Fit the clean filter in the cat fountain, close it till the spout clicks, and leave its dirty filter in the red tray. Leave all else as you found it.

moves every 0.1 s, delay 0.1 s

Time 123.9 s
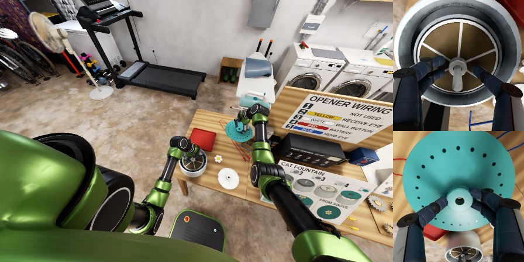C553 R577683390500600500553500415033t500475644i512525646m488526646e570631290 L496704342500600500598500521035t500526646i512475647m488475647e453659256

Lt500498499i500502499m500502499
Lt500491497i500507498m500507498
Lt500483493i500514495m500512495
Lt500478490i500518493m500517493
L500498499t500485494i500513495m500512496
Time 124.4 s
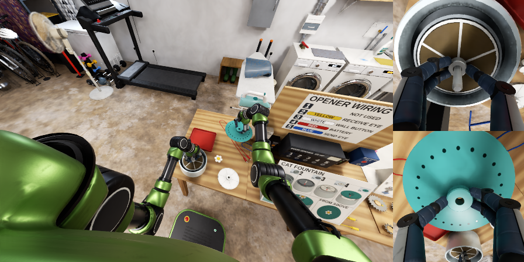C553 R577683390500600500553500415033t500475644i512525646m488526646e570631289 L496704342500600500598500521020t500519644i512481646m488482646e453659256

L500493499t500487495m500511496
L500486499i500512496
L500474499
L500464499
L500458499
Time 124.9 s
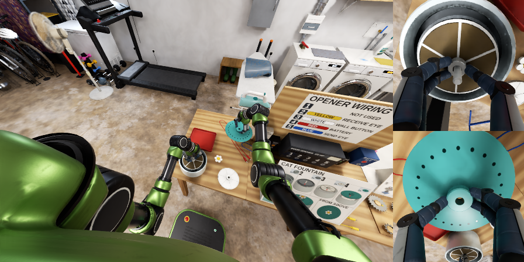C553 R577683390500600500553500415033t500475644i512525646m488526646e570631289 L496698342500600500598500521019t500518644i512481646m488482646e453659257

L500458501
L503467510499498500500
L508477523499497500500
L513488539500496500500
L517495551500496500500
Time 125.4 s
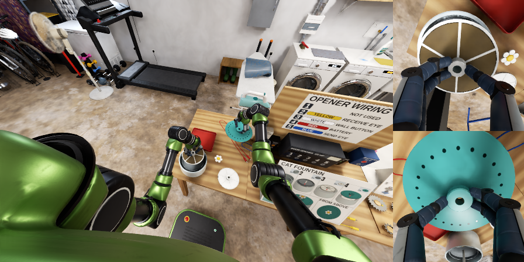C553 R577683390500600500553500415033t500475644i512525646m488526646e570631290 L498684347500600500597500523019t500518644i512481646m488482646e457659268

L520501557500495500500
L520506558500495500500t500485495i500514495m500513496
L520511558501494500500t500483493i500516494m500514495
L519517557501494500500t500481492i500518493m500516494
L518524554501495500500
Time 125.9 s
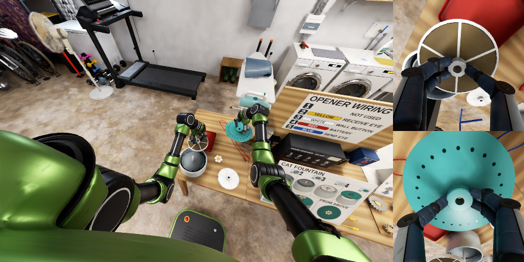C553 R577683390500600500553500415033t500475644i512525646m488526646e570631289 L506686372500600499595501531019t500518644i512481646m488482646e464653290

L517531550501495500500
L514539541
Rt500520493m500480493 L510543532502497499500
L506540519502498499500
L502531509
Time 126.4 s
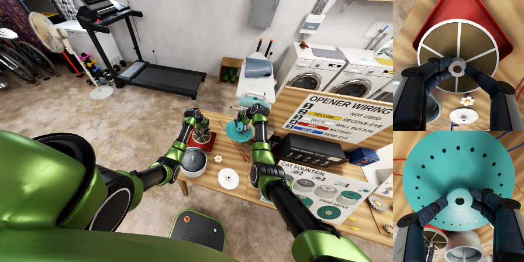C553 R577683389500600500553500415033t500475644i512525646m488526646e570631289 L513703392500600499593501537019t500518644i512481646m488483646e469645303

L500519502501499500500
hold
L500502499t500487495i500513495m500512495
Lt500488496i500512496m500511496
hold
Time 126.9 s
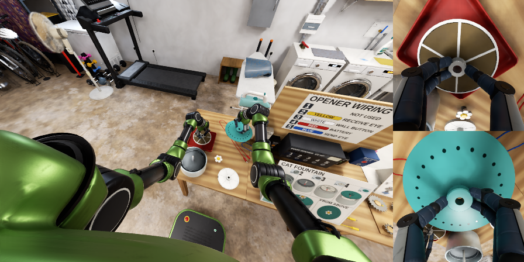C553 R577683390500600500553500415033t500475644i512525646m488526646e570631289 L513708393500600499593500538019t500518644i512481646m488483646e469645304

L500500499
L501507499501500501500
L501515498500500502500
L501519498
L501519499
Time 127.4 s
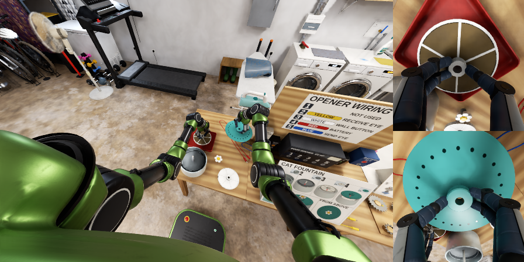C553 R577683390500600500553500415033t500475644i512525646m488526646e570631289 L513712393498600500593502538019t500519644i512481646m488483646e470644305

L500516499500500501500
L500513499
L500507498
hold
hold
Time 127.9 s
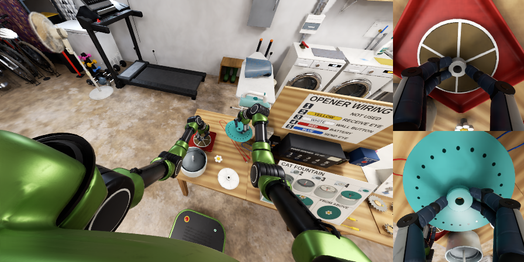C553 R577683390500600500553500415033t500475644i512525646m488526646e570631289 L514718393497600499593503538019t500519644i512481646m488483646e470643306

Lt500490497i500509497m500508497
Lt500497499i500503499m500503499
Lt500501500i500499500m500499500
Lt500502500i500498500m500498500
Lt500503500i500497500m500497500
Lt500504500i500496500m500496500
Lt500512500i500488500m500488500
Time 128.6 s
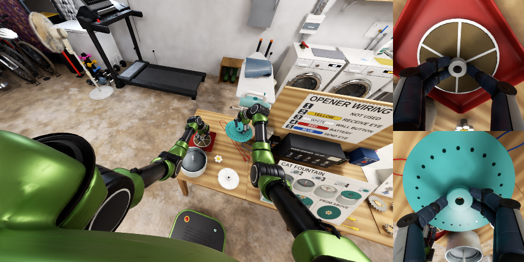C553 R577683390500600500553500415033t500475644i512525646m488526646e570631289 L514718393497600499593503538027t500522645i512478646m488479646e470643306

Lt500514500i500490500
Lt500513500
Lt500509500
L500497499t500502501m500498501
L500488499t500498501
